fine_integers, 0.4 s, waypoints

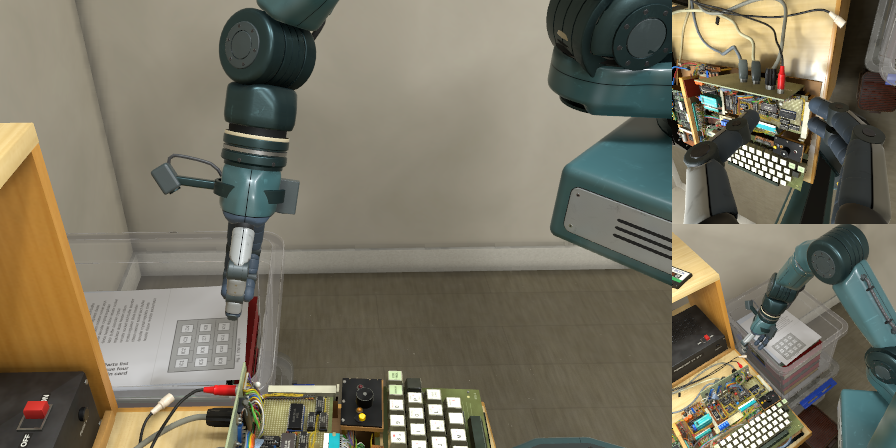R 337 430 173, -17 40 -90, 70 -60 -39, 41, tips 0 -28 122, 10 27 123, -10 27 123. Camera -51 692 564, 58 -59 -56, -72 -70 -1
33689,43007,17306,-24704,-10804,-94,4062,0,-2809,12237,967,2694,12334,-967,2693,12334

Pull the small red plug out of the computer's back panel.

32969,44721,14681,-25378,-9282,217,4075,0,-2817,12263,967,2728,12340,-967,2728,12340
